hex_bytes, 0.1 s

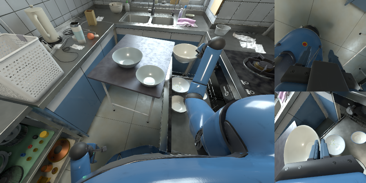R 457 431 659, 20 72 66, 71 36 -61, 9. L -266 751 61, 0 100 2, 0 -2 100, 60. Base. Head -15 53. Camera 878, 0 80 60, 100 0 0

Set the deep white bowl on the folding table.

7856FB7F68227D97D6FFF8008008008008008005C6800800800800800
